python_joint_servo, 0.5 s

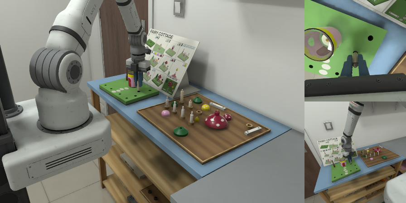R joints -32 42 105 0 33 5, 509 284 867, 0 0 -100, 46 -89 0, 13. Torso joints 537. Base. Camera -125 -709 1342, 53 73 -44, 81 -58 1
arm.servo_j([-0.562, 0.734, 1.827, 0.004, 0.576, 0.083])
arm.gripper.move(0.013)
torso.move(0.537)
base.move(0.000, 0.000, 0.000)

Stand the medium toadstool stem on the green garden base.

arm.servo_j([-0.562, 0.777, 1.822, 0.004, 0.538, 0.082])
arm.gripper.move(0.000)
